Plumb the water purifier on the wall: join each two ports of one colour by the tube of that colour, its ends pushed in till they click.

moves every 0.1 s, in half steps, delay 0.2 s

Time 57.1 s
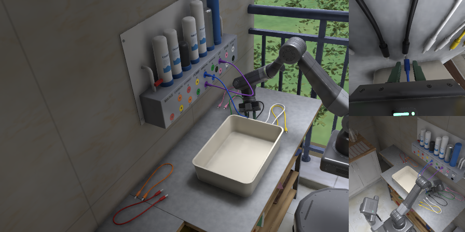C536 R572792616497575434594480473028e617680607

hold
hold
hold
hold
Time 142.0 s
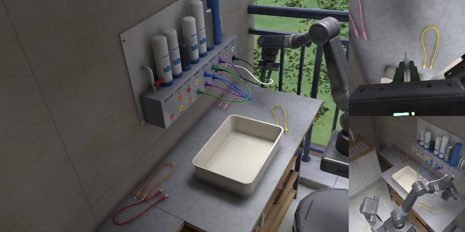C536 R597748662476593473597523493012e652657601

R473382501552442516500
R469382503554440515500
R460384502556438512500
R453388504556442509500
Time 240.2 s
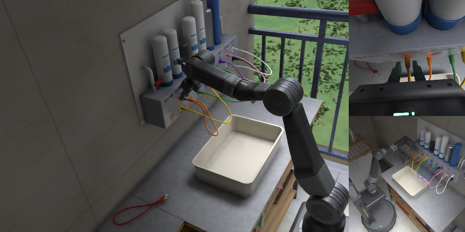C536 R489697564457586528558503581028e575653476

R479518447469536514500
R471540450467538512500
R471546447467538510500
R472552449467540507500
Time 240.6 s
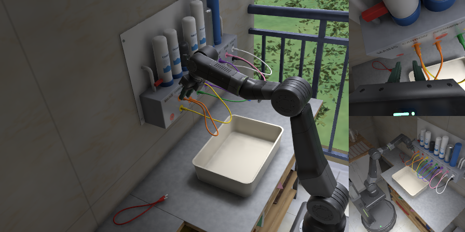C536 R486696552454586520575525562028e577652472

R472558449469540503500
R472560449470540501500
R471562450472542503500
R469564452473542501500
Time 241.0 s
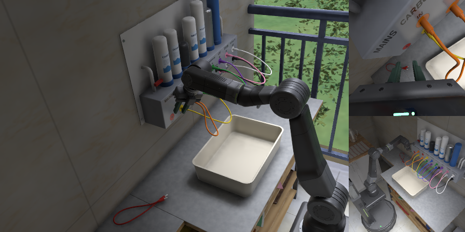C536 R480708541456589513587539529028e574652470

R468566453473542501500
R464566454473544501500
R462566453473546501500
R461566454473546501500
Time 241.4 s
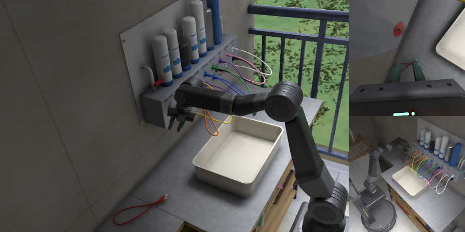C536 R472723530458591508590542490028e568654469

R461566454475546503500
R458566454476546501500
R458566454475546500500
R457566456475546500500
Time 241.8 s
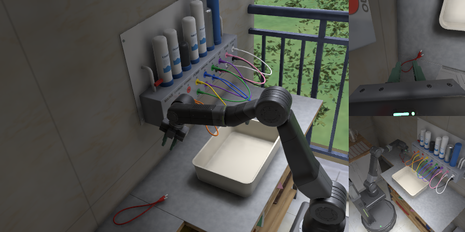C536 R463738521460591505579537452028e559658469

R458564457477546500500
R457562459479548498500
R457562459477548497500
R457562461477550497500
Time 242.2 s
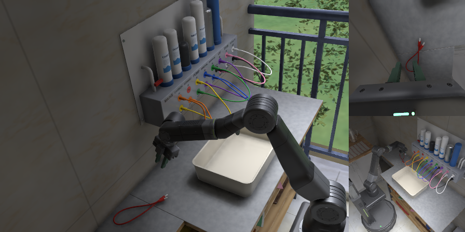C536 R452753511462592502556525421028e548665468

R458558463479550498500
R459558464482546498500
R459560470484542498500
R463560477489532500500
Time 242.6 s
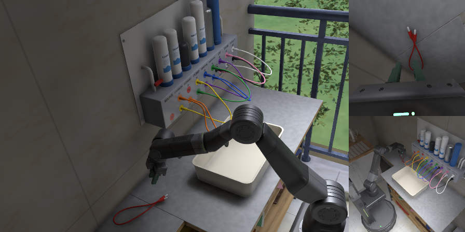C536 R442767502464593500523509403028e537673466

R470556484492522500500
R480544491494514500500
R487532496
R496516499
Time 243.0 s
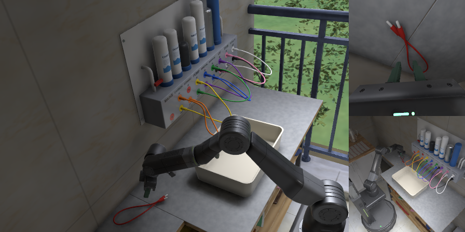C536 R434780498466594500501501400028e529682465

hold
R503498500
hold
hold
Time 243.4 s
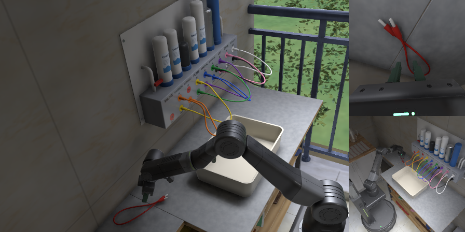C536 R433784498465594500500500400028e528683465

hold
R504498501
R503498503
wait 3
R494522500
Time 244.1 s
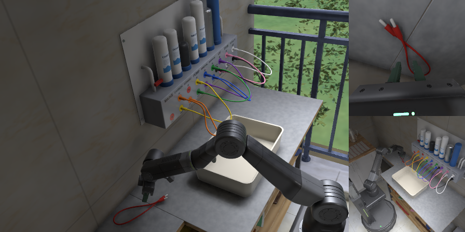C536 R433784498465594500500500400028e528683466

R486546500
R483550500
R486538500
R493526499
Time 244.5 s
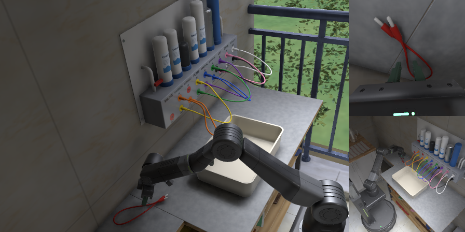C536 R430792498466594500500500400028e523689466

R496514499
R499506501
R500504503
hold
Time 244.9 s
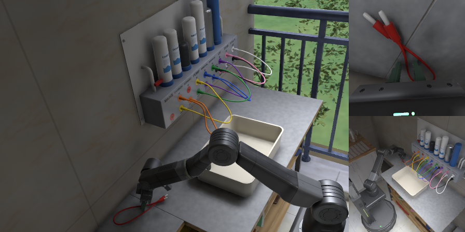C536 R429796498465594500500500400028e521692466

hold
hold
R503498500499502501472
hold
R503498500500500500500
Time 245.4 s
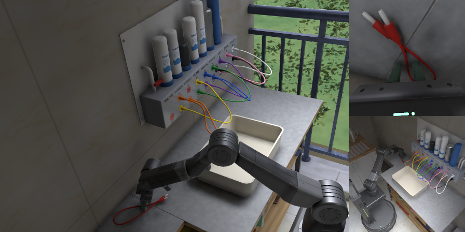C536 R428797498465594500500500400028e521692467

hold
hold
hold
hold
